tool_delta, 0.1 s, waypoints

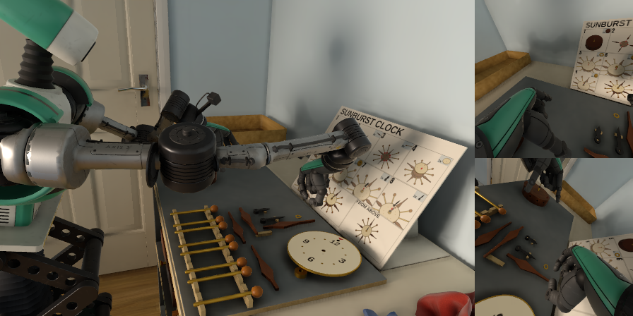R 188 378 730, -1 100 -1, -29 1 96, 6, tips 17 32 106, 18 63 108, 6 43 74, -10 40 66, -22 39 60. L -4 330 876, 44 87 -21, -45 1 -89, 72, tips 15 12 123, 16 -105 124, 6 -43 74, -10 -40 66, -22 -39 59. Base. Camera 457, 1 34 94, 100 -3 0

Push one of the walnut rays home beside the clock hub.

R510511539500500501501t500500500i500500500m500500500r500500499l500500500 L500500500500500501500t500500500i500500500m500500499r500500500l500500500 B500500500
